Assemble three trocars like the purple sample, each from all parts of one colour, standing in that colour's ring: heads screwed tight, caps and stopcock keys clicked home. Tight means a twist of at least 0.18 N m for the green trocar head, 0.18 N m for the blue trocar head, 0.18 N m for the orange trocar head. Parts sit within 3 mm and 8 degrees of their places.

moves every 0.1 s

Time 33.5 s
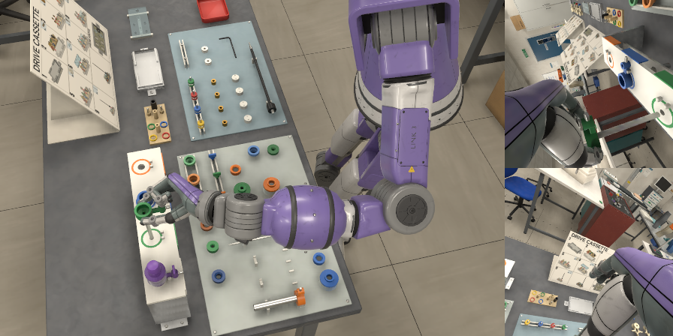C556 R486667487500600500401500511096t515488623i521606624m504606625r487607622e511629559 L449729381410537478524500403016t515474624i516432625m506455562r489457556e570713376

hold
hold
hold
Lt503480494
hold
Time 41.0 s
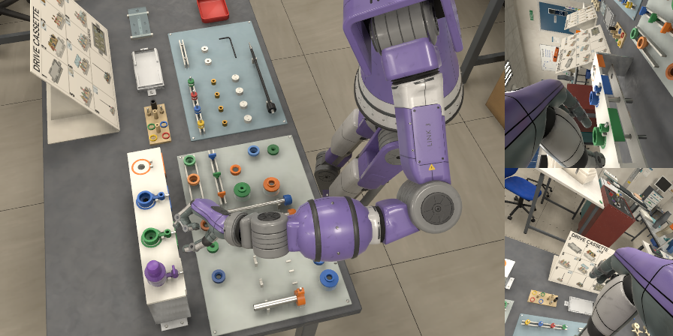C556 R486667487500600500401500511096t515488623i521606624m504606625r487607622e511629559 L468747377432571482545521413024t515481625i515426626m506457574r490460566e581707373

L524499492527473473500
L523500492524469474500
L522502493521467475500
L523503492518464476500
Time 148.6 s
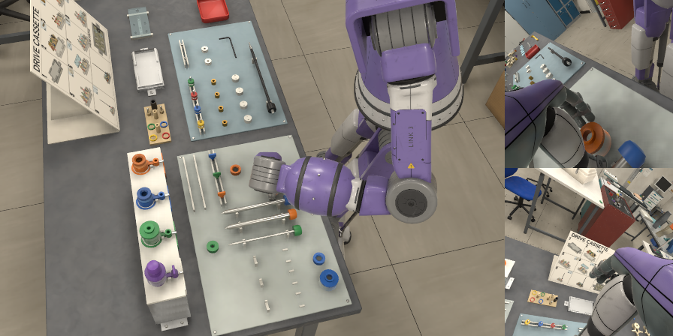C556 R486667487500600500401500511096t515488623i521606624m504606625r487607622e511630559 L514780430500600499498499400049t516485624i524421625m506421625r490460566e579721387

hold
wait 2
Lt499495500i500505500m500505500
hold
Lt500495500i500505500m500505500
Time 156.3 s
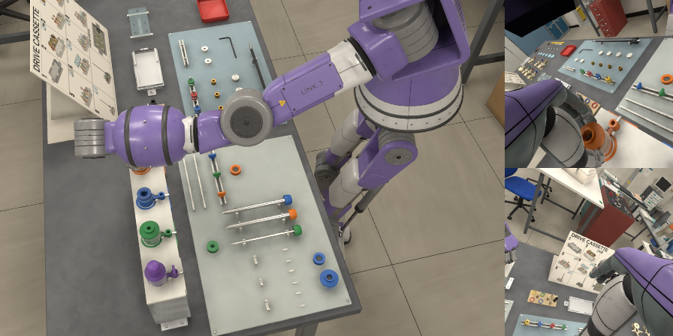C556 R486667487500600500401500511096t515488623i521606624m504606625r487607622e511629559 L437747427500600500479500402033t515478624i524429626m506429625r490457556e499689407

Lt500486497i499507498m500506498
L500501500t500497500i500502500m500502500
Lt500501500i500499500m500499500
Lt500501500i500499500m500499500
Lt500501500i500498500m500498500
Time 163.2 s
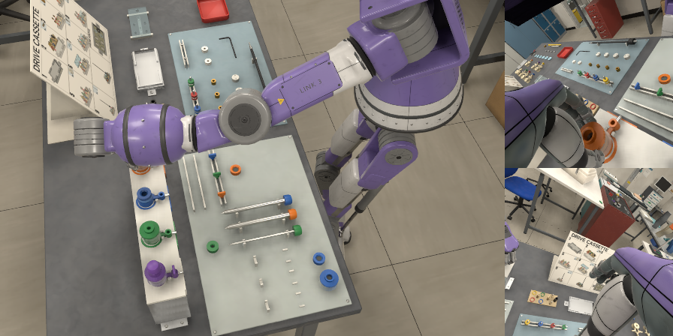C556 R486667487500600500401500511096t515488623i521606624m504606625r487607622e511629559 L437747427500600500476500403033t515478624i524429626m506430625r490458556e499688408

Lt501480495i499511497m500509497r499499500
Lt500490498i499505499m500504499r500499500
Lt500501500i499500500m500500501r500501500
Li500499500m500499500r501501500
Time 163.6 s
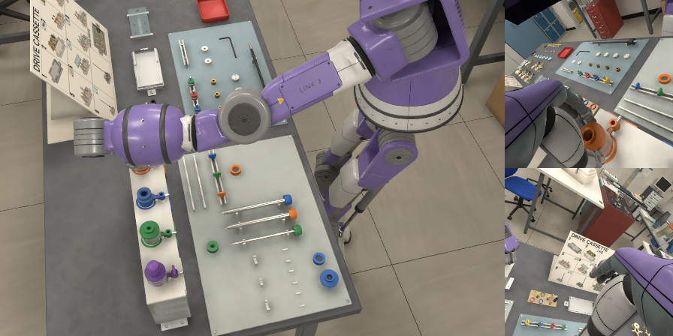C556 R486667487500600500401500511096t515488623i521606624m504606625r487607622e511629559 L437747427500600500476500403036t515480624i523428626m506429626r490458556e498688408

Lt500501500i500498500m500498500
Lt500501500i500498500m500498499
Lt500503500i500497500m500497500
Lt500506500i500494500m500493500r500501504
Lt500504500m500494500r499501505
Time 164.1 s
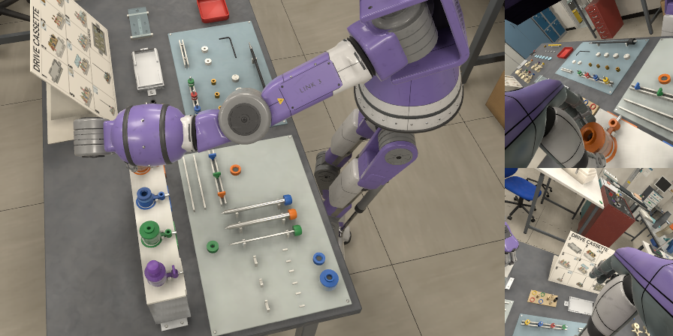C556 R486667487500600500401500511096t515488623i521606624m504606625r487607622e511629559 L437747427500600500476500403041t515482624i524425626m506426625r491458556e498688408

Lr500502506
Lr500501506
L499500500500491500500
L499501500500476500500
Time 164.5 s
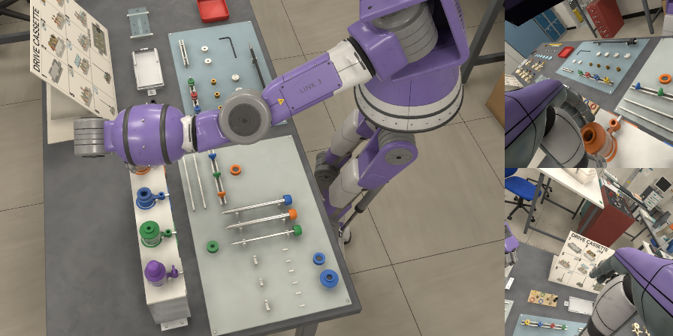C556 R486667487500600500401500511096t515488623i521606624m504606625r487607622e511629559 L437747427500600500479500402049t515485624i524421626m506421625r490460565e499689407

L501501499500465500500
L501500499500458500500r500500501
L500499499500449500500
L500500500501443500500
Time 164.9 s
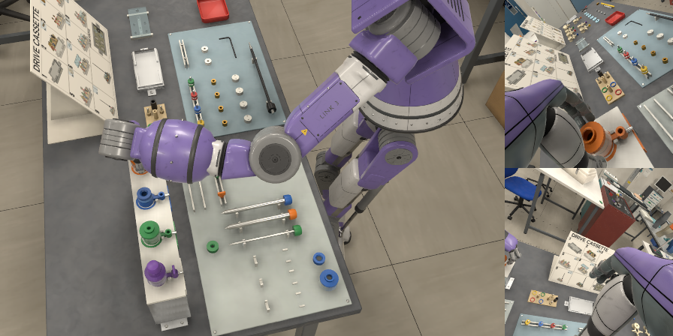C556 R486667487500600500401500511096t515488623i521606624m504606625r487607622e511629559 L437748427501600498537498407049t515485624i524421626m506421625r490460566e514702394

L501500500501441501500
L501500500501440501500e532525497
L500499500500441501500
L499500501500441501500
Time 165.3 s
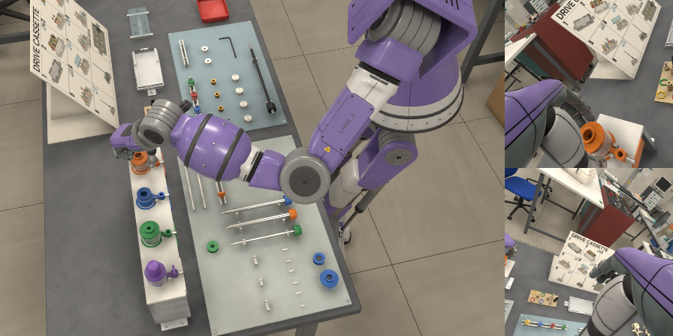C556 R486667487500600500401500511096t515488623i521606624m504606625r487607622e511629559 L437747427501600500594499465049t515485624i524421626m506421625r490460566e527712392

L499500501500441501500
L500501500500441500500
L500500500499441500500
L499500500499440499500
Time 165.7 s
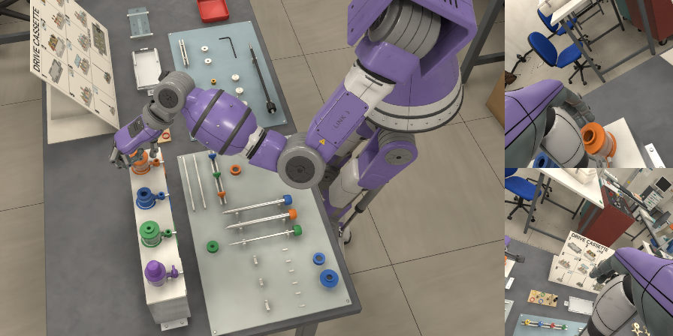C556 R486667487500600500401500511096t515488623i521606624m504606625r487607622e511629559 L437747427500600501589500546049t515485624i524421626m506421625r490460566e526720408

L500501501499440499500
L500500501499440499500
L500500501498441499500
L501500502498454499500
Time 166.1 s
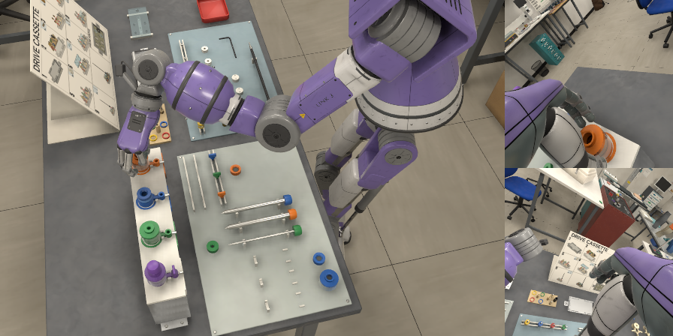C556 R486667487500600500401500511096t515488623i521606624m504606625r487607622e511629559 L437747426499600501535499594049t515485624i524421626m506421625r490460566e514715429

L501500502499476498500
L501500501
hold
hold
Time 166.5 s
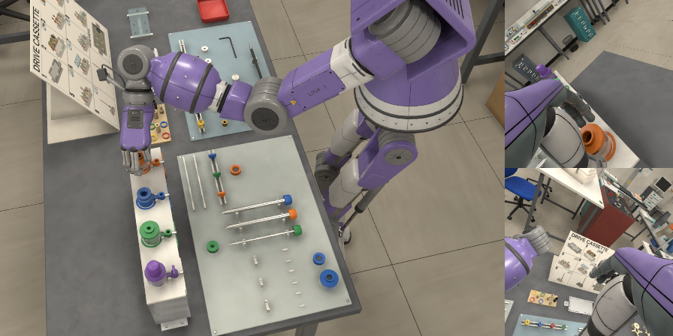C556 R486667487500600500401500511096t515488623i521606624m504606625r487607622e511629559 L437747427500600500504500600049t515485624i524421626m506421625r490460566e510711434

Lt500495500i500505499m500505500
hold
Lt500495500i500505500m500505500
Lt500496500i500504500m500505500
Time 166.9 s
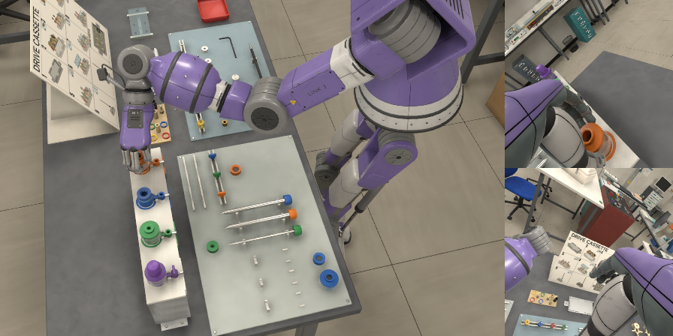C556 R486667487500600500401500511096t515488623i521606624m504606625r487607622e511629559 L437747427500600500504500600039t516481624i524426625m506427625r490460566e510711434

Lt500496500i500504500m500505500
Lt499501500i500505500m500505500
Lt499499500i500499500m500501500
Lt500490498i500502499m500503498r500500499
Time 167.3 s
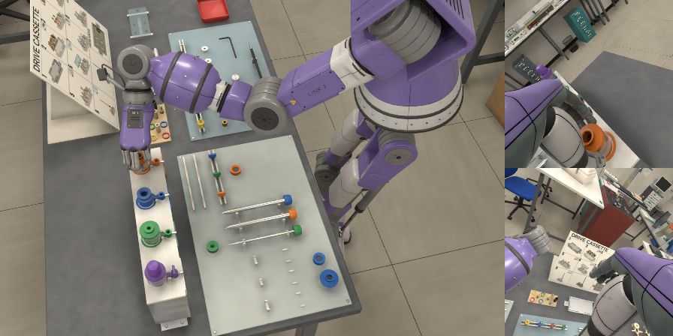C556 R486667487500600500401500511096t515488623i521606624m504606625r487607622e511629559 L437747427500600500504500600037t515481625i524429625m506429626r490460566e510711434

Lt501481496i499506499m500506498r500500497
Lt502477494i499510498m500510497
L500500500500512500500t502479495r500500497e507508488
L500500499500534500500i499512497m500512496r500500497
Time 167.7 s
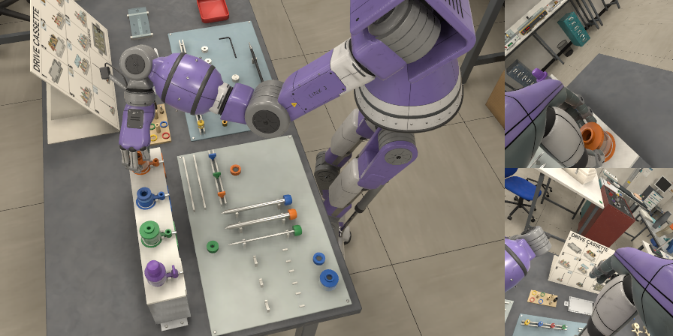C556 R486667487500600500401500511096t515488623i521606624m504606625r487607622e511629559 L437747427500600500516500599034t516478624i524429625m506429625r490460562e511712432

L500501499500550500500r500500497
L501500500500556500500t501479495i498511498r500500497
L501500500500558500500e528511449
L500500500501558500500m499510497r500499497
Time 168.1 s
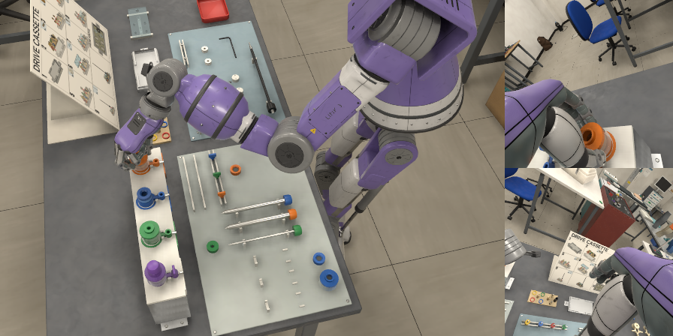C556 R486667487500600500401500511096t515488623i521606624m504606625r487607622e511630559 L437747427501600499581500559034t517478624i524430625m507430625r490460559e522720415

L500500500501558500500
L501500500501559500500
L501500500501559500500t499478494r499499499
L500500499501558500500
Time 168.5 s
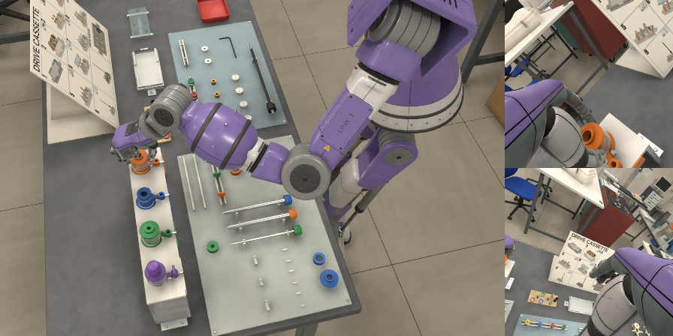C556 R486667487500600500401500511096t515488623i521606624m504606625r487607622e511630559 L437748427501600499598499481033t517478624i523429625m505430625r490458557e528716396

L500500499501557500500
L500500499501559500500r500499499
L500500499502558500500
L500500498501558499500
